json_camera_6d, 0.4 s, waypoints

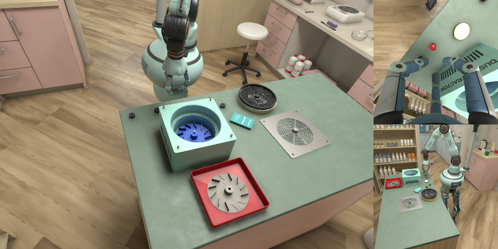R -51 -146 911, -7 68 73, 58 63 -52, 34, tips 0 -25 146, 22 12 147, -22 13 147. Base. Camera 1560, 7 -67 -74
{"arm": {"position": [-0.051, -0.146, 0.911], "rotation": [0.814, -0.385, 0.435, 0.576, 0.628, -0.523], "gripper": 0.034, "thumb": [0.000, -0.025, 0.146], "index": [0.022, 0.012, 0.147], "middle": [-0.022, 0.013, 0.147]}, "base": [0.000, 0.000, 0.000]}

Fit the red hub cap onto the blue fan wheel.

{"arm": {"position": [-0.062, -0.095, 0.983], "rotation": [0.814, -0.387, 0.433, 0.576, 0.631, -0.519], "gripper": 0.035, "thumb": [0.000, -0.025, 0.146], "index": [0.022, 0.012, 0.147], "middle": [-0.022, 0.013, 0.147]}, "base": [0.000, 0.000, 0.001]}
